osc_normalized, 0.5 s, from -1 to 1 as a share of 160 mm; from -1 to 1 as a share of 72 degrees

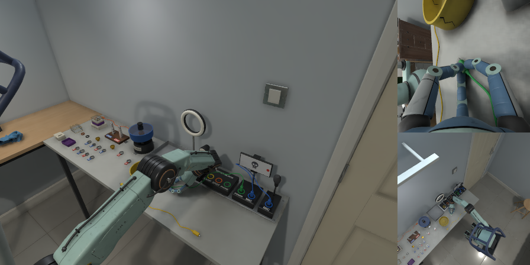R 505 117 12, -49 61 -61, 39 -47 -79, 8, tips 0 -8 144, 13 2 144, -14 2 144. Base. Camera -34 -437 818, 68 49 -54, 58 -82 -1

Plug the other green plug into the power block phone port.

[-0.004, -0.002, 0.124, 0.000, 0.000, 0.000, 1.00, 0.000, -0.017, 0.012, -0.003, -0.008, -0.007, 0.007, -0.008, -0.007, 0.000, 0.000, 0.000]
